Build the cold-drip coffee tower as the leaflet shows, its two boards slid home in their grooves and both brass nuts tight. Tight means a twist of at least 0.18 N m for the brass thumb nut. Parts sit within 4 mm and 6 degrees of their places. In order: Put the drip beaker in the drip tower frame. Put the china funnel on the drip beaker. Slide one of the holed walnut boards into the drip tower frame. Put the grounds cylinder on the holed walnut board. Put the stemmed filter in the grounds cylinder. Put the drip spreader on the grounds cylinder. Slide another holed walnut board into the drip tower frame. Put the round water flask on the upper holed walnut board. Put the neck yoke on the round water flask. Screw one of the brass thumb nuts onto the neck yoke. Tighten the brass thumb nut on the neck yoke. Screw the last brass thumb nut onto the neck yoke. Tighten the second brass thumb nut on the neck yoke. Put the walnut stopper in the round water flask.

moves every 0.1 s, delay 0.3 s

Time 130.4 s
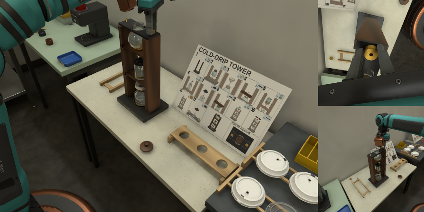C542 R493605463500600500454500411025

R499500501500567499500
R499500501500567499500
R499500501500567499500
R499500501500568499500
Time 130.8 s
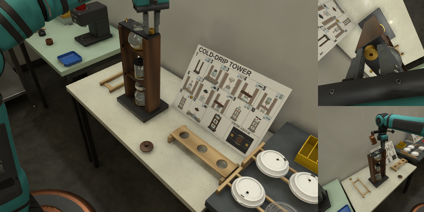C542 R493605462499600500403499474025

R499500500500568499500
R499500500500567499500
R500500500500567499500
R500500500500567500500
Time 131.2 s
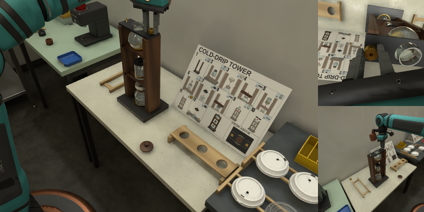C542 R493605462499600500416500554025

R500500500499568500500
R500500500499568500500
R500500500499567500500
R500500500499567499500
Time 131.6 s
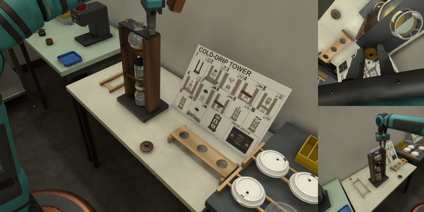C542 R493605463499600500483500598025

R500500500499567500500
R500500500499567500500
R500500499499567500500
R499500499499568500500
